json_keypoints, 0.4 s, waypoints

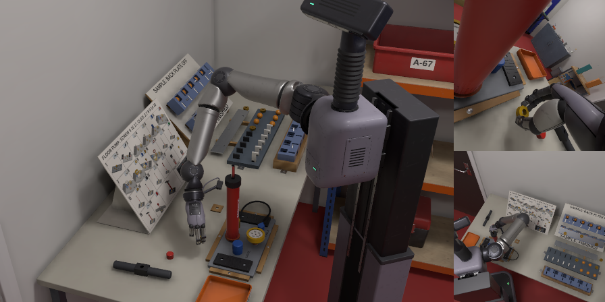R 404 -135 50, 0 0 -100, 18 98 0, 17, tips 13 23 104, 20 53 105, 6 53 106, -8 35 49. Base. Camera 675 1062 1126, -24 -81 -53, -96 28 0
{"arm": {"points": [404.6, -135.1, 170.0, 401.2, -153.4, 50.0, 407.7, -117.0, 50.0], "thumb": [12.9, 23.4, 104.4], "index": [20.3, 52.5, 105.4], "middle": [5.5, 53.5, 105.6], "ring": [-8.2, 34.7, 49.0]}, "base": [0.0, 0.0, 0.000]}

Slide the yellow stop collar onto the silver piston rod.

{"arm": {"points": [401.7, -137.0, 288.8, 405.1, -146.7, 168.7, 398.7, -125.1, 168.9], "thumb": [13.6, 31.3, 102.6], "index": [19.9, 48.8, 104.4], "middle": [5.3, 50.2, 104.7], "ring": [-8.2, 34.9, 48.8]}}
